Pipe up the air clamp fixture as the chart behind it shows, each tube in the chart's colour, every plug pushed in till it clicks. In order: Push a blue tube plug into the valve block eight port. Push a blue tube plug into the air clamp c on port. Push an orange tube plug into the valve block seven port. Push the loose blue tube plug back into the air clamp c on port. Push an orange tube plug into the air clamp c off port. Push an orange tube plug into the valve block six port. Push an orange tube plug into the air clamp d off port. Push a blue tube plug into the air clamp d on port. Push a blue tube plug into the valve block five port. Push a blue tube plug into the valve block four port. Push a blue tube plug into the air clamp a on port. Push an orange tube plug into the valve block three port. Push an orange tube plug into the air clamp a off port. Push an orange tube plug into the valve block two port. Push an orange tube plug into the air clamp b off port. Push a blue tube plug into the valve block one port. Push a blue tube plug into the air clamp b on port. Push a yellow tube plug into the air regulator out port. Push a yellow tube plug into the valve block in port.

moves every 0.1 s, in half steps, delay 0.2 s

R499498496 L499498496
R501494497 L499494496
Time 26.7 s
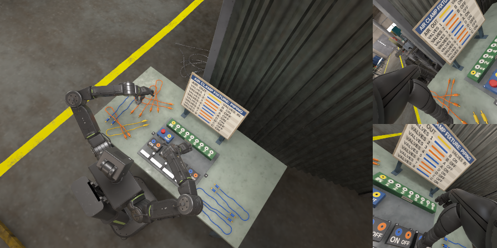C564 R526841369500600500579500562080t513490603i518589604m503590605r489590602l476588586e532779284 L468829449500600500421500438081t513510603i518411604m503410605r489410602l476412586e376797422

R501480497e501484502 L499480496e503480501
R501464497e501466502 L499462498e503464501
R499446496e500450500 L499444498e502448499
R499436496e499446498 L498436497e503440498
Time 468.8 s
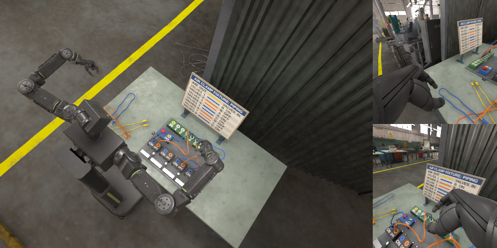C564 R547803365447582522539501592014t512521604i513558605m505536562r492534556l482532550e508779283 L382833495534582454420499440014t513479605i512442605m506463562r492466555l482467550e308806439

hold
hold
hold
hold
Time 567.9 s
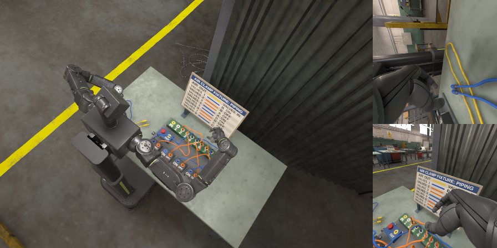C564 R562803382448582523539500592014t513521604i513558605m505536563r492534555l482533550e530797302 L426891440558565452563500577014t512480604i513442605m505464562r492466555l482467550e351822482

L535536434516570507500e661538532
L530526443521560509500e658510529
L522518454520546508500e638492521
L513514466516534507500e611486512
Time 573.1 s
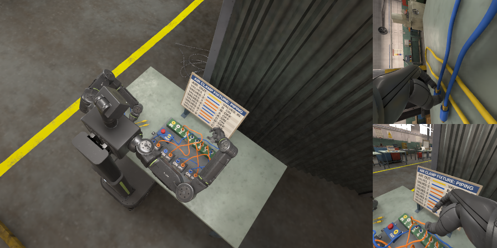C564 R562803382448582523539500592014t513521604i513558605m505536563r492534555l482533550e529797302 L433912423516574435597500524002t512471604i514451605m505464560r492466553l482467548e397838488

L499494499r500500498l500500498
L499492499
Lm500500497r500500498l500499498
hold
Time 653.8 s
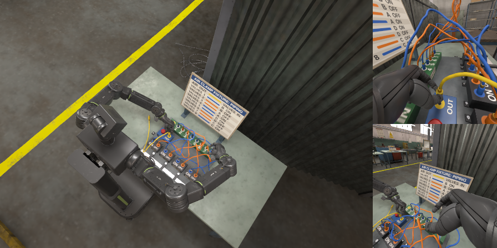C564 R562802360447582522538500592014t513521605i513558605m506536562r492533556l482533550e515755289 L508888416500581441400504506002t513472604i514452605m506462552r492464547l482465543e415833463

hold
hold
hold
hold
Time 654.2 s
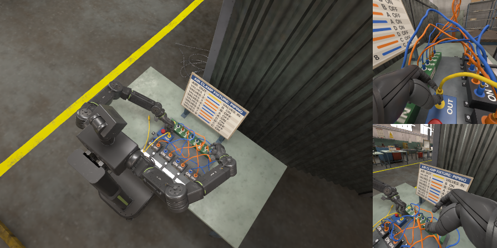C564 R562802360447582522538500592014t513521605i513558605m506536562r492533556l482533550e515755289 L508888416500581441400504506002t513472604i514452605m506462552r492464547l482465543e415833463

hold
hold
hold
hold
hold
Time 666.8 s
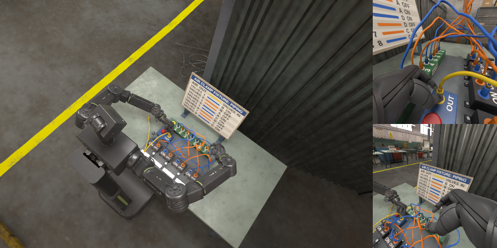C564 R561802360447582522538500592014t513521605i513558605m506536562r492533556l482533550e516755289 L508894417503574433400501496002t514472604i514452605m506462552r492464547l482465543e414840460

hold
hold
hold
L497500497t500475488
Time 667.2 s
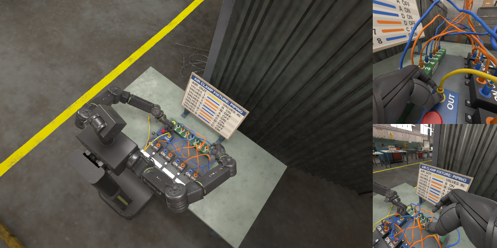C564 R561802360447582522538500592014t513521605i513558605m506536562r492533556l482533550e516755289 L508896417503574433400501496002t515471604i514452605m506462552r492464547l482465543e414841459

L497490497
L497490497e504486507
hold
hold
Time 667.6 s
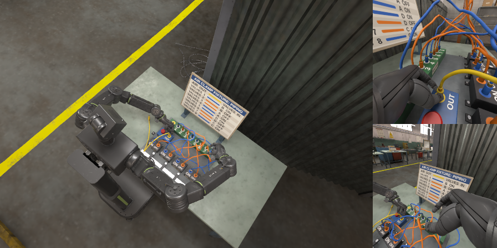C564 R561803360447582522538500592014t513521605i513558605m506536562r492533556l482533550e516755289 L508895417503574433400500496002t515471604i514452605m506462552r492464547l482465543e414841460

L496494499
hold
hold
L497496500t502486495i503514494
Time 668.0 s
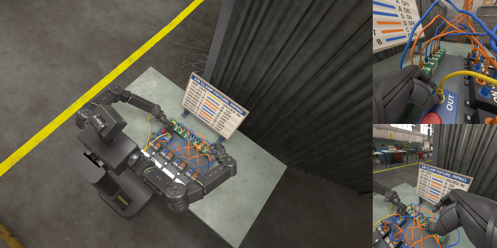C564 R562802360447582522538500592014t513521605i513558605m506536562r492533556l482533550e515755289 L508895417503574433400500496002t513471604i513452605m506462552r492464547l482465543e414839460

Lt501500500i500501500
L497492506t500501500i499499500
L495484511t500501500i499499500
L492474523t500501499i499498499
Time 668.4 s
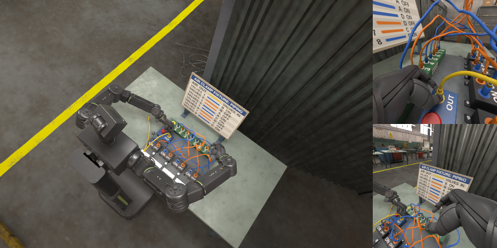C564 R562802360447582522538500592014t513521605i513558605m506536562r492533556l482533550e515755289 L508895417503574433400500496003t513473604i514451605m506462552r492464547l482465543e414839460

L487464534t500502500i500497500
L464448557506500500500t500506500i500493500m500501504r500500502l500500502
L434438580513500501500m500501503r500501503l500501503
L406440598524498501500m500501506r500502504l500502505e406428548
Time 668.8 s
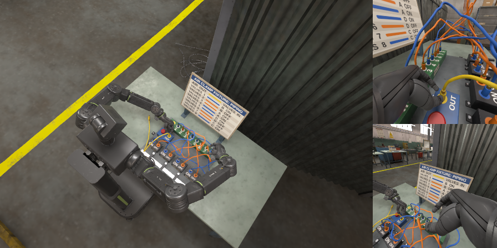C564 R561802360447582522538500592014t513521605i513558605m506536562r492533556l482533550e515755289 L507891420503574433400500496006t512474604i513449605m506462552r492464547l482465543e412837462

L389450607535498501500m500500505r500501505e393418544
L380462610544498501500m500500505l500500502
L379474608551498499500m500500502r500500503l501500501
L384486597556496488500m500500502l501500501
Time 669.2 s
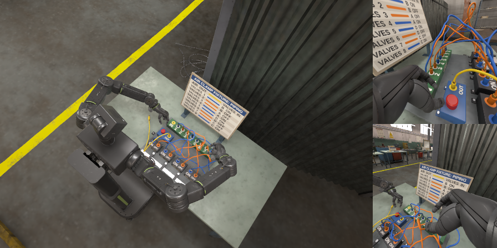C564 R561802360447582522538500592014t513521605i513558605m506536562r492533556l482533550e515755289 L495882435503582443400501495013t512479604i513443605m506464558r492466552l482467547e399827469

L395496583559494473500r500500502
L419506547557492458500i499499500m499500502l500500502
L445510508554492452500
L463506478559490468500m500500501
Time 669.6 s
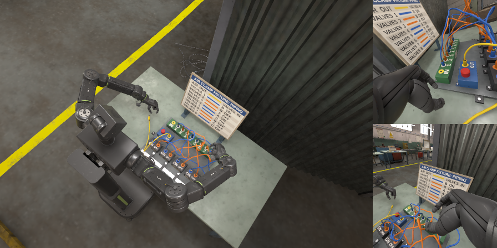C564 R561802360447582522538500592014t513521605i513558605m506536562r492533556l482533550e516755289 L478880451508594466400506493014t512479604i513443605m506464561r492466555l482467549e378818471

L475504468563484489500
L485518475568478510500
L497540483571476524500
L501562487571478533500
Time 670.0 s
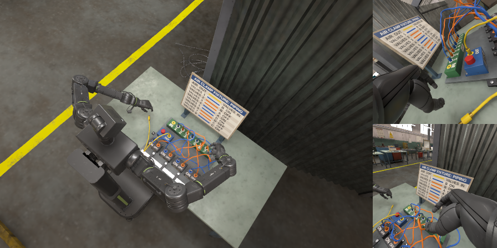C564 R561802360447582522538500592014t513521605i513558605m506536562r492533556l482533550e516755289 L469882454528596503404529495014t512479604i512442605m505464562r492466556l482467550e363827464

L503574489570482537500
L503574489563486536500
L500566489554490533500
L500554489543494527500
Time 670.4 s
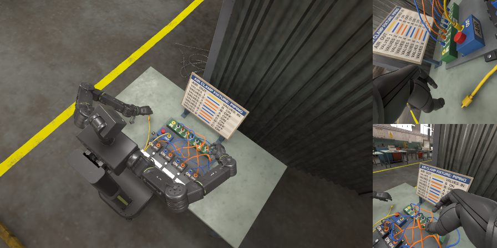C564 R562803360447582522538500592014t513521605i513558605m506536562r492533556l482533550e516755289 L468890453511589543402516493014t513479604i512442605m506464563r492466556l482467550e371841461

L498542490533496521500
L500526494520498514500
L497512497510500507500
Le509498503
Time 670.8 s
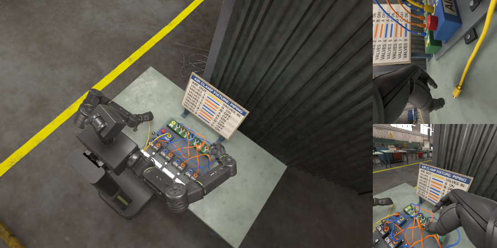C564 R561802360447582522538500592014t513521605i513558605m506536562r492533556l482533550e516755289 L468899452496575566400502491014t513479604i512442605m506464563r492466556l482467550e382850457

hold
hold
L499500499
hold
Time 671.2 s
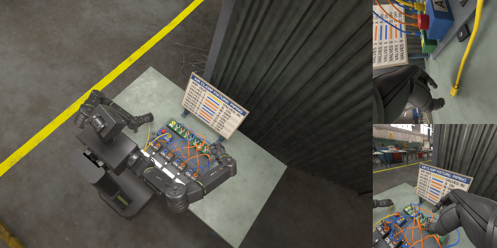C564 R561803360447582522538500592014t513521605i513558605m506536562r492533556l482533550e516755289 L468901452493572569400500491014t513479604i512442605m506464563r492466556l482467550e384851456

L499504499
L499514499
L497526497
L497540497
L497544497
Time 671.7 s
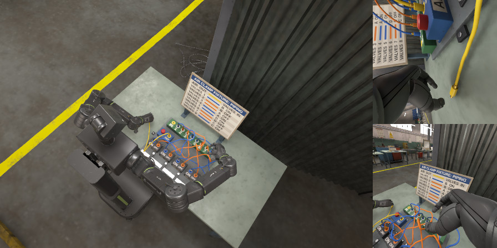C564 R562802360447582522538500592014t513521605i513558605m506536562r492533556l482533550e516755289 L468902452493572569400499491014t513479604i512442605m506464563r492466556l482467550e384851456

L497542500
L497530500
hold
hold
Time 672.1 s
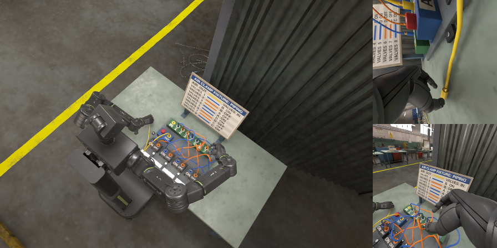C564 R561802360447582522538500592014t513521605i513558605m506536562r492533556l482533550e516755289 L468908452493572569400499491014t513479604i512442605m506464563r492466556l482467550e384854454

hold
hold
L499502499500502497500
L499504499t500499500i500502500
L497506500t500497500i500504500
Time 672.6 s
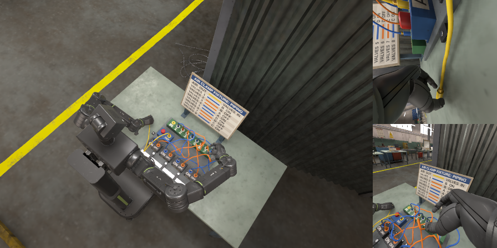C564 R561802360447582522538500592014t513521605i513558605m506536562r492533556l482533550e516755289 L468911452493572569400500491014t513479604i512442605m506464563r492466556l482467550e384855453

Li500504500
Lt500497500i500504500
Lt500497500i501505500
hold
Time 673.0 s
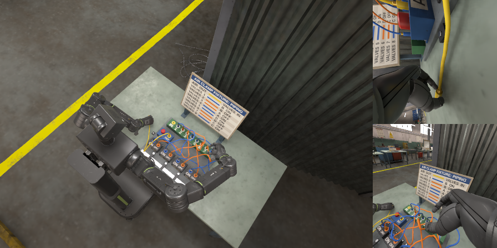C564 R561802360447582522538500592014t513521605i513558605m506536562r492533556l482533550e516755289 L468911452495572569400501492010t513477604i513445605m506464563r492466556l482467550e384855453

Lt500497500i501505500
Li500504500
Lt500501501i500501500
Lt501491497i502510496m500500499r500500499l500500499
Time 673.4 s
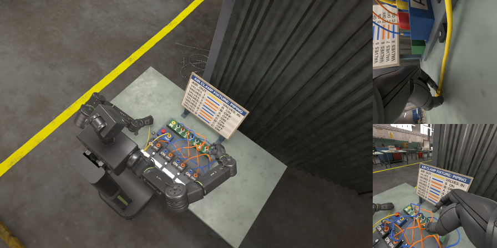C564 R561803360447582522538500592014t513521605i513558605m506536562r492533556l482533550e516755289 L468912452495572569400501492005t513475604i513449606m506464563r492466556l482467550e384855453

Lt502480493i503519491m500500497r500500497l500500498
Lt503473488i504524487
Lm500500497l501500498
Lt507475489i498523488m500500497r500500498l501500498
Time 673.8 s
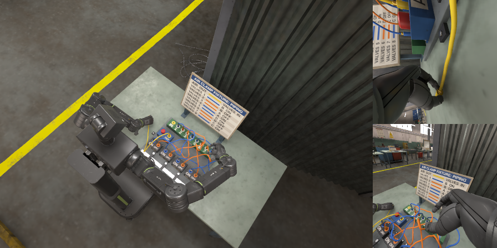C564 R561802360447582522538500592014t513521605i513558605m506536562r492533556l482533550e516755289 L468911452495572569400501492003t513474604i517452605m506463561r492466555l482467549e384855453

L499500501t510476490r500500498
L497494500t511475489m500500497r500500498l500500498
L499490499
Lm500500497r500500498l500500498
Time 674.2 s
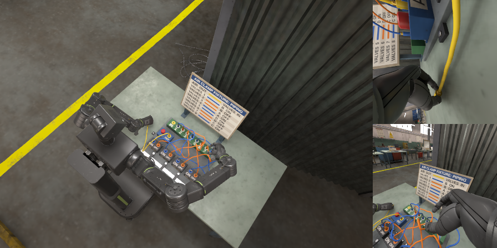C564 R562803360447582522538500592014t513521605i513558605m506536562r492533556l482533550e516755289 L468912452495572569400501492002t509472604i515452605m506463557r492466552l483467547e384855453

hold
Li504524487m500500498r500500498l500499498
L497498500
hold
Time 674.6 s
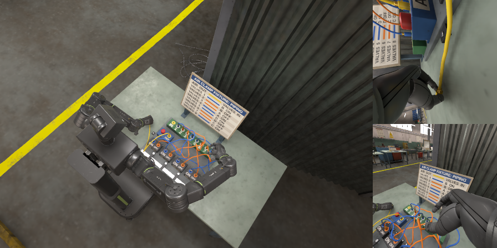C564 R561802360447582522538500592014t513521605i513558605m506536562r492533556l482533550e516755289 L468911452495572569400501492002t515473604i514452605m506463554r492466550l482467545e384855453

Lt503475488m500499499r499499499l500499499
L497488500496500499500
L497466500489498497500e493480516
L499442504476496493500e485464527
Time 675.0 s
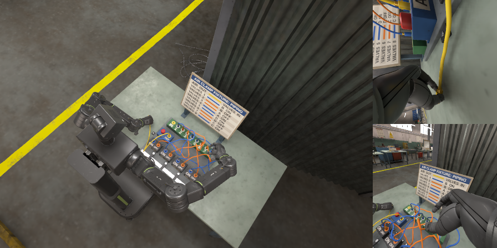C564 R561803360447582522538500592014t513521605i513558605m506536562r492533556l482533550e516755289 L468910452495572569400501492003t515473604i514452605m506463553r492466548l482465543e384854453

L497422506462494491500t501475489r500499499
L497410509449494487500
L497406509440494484500
L499404507439496483500
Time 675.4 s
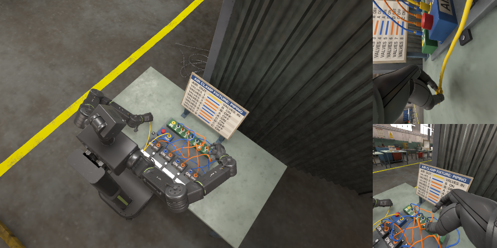C564 R562803360447582522538500592014t513521605i513558605m506536562r492533556l482533550e516755289 L469901452496582557401503489003t515473604i514452605m506462553r491465547l482465543e382850457

L500402506437498481500
L501398504439502480500
L506392503439506480500
L510386498439512480500
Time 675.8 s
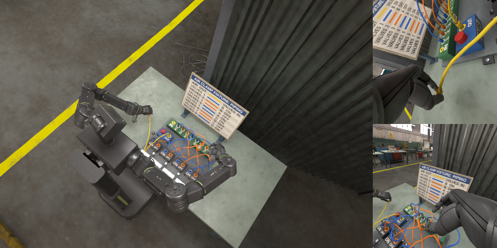C564 R561802360447582522538500592014t513521605i513558605m506536562r492533556l482533550e516755289 L469887452503596526401507485003t515473604i514452605m506462553r491465547l482465543e374840462

L517382494440518481500
L524380492442524483500
L532380492443528484500
L548392491442528488500
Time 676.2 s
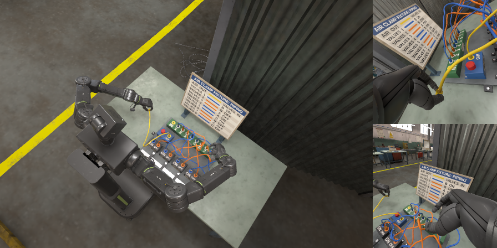C564 R561802360447582522538500592014t513521605i513558605m506536562r492533556l482533550e516755289 L471869451513599493401513489003t514473604i514452605m506462553r491465547l482465543e369829466

L569416489439526497500e582490521
L595454488442518508500
L616500489445508519500
L627544489452500526500
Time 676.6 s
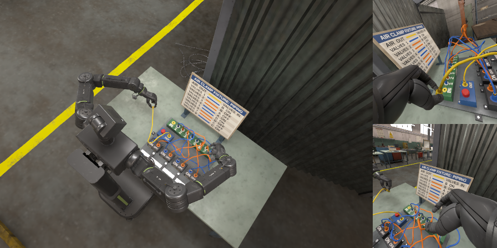C564 R561802360447582522538500592014t513521605i513558605m506536562r492533556l482533550e516755289 L480852448514590459401515499003t514473604i514452605m506462553r491465547l482465543e375823469

L626578488458494526500
L612604488466492518500
L593622490472492506500
L571628490479492496500
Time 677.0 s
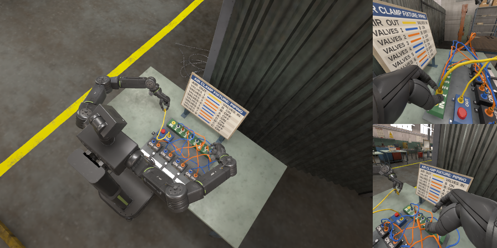C564 R562803360447582522538500592014t513521605i513558605m506536562r492533556l482533550e516755289 L500859446501576435400500498003t514473604i514452605m506462553r491465547l482465543e399828469

L551624491486490492500e560566444
L531608491493488493500e537552455
L517586491499486496500t501475489r500499500
L506560494501486499500
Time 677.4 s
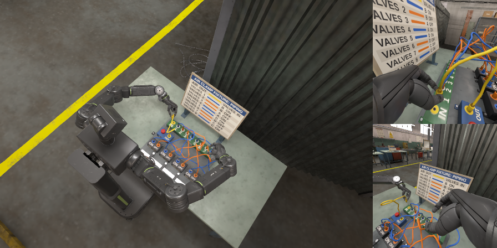C564 R561802360447582522538500592014t513521605i513558605m506536562r492533556l482533550e515755289 L513878444505567426400501495003t514473604i514452605m506462553r491465547l482465543e415839460

hold
hold
L496504499
hold
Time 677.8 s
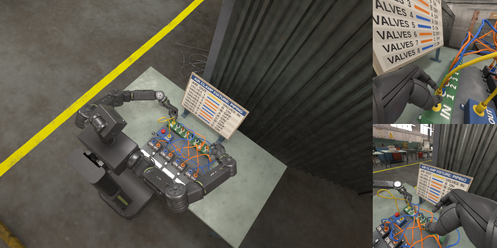C564 R561802360447582522538500592014t513521605i513558605m506536562r492533556l482533550e515755289 L515887444510567426401502488003t511472603i514452605m506462553r492464547l482465543e417845456

Lt507475489
hold
Lt509476489
hold
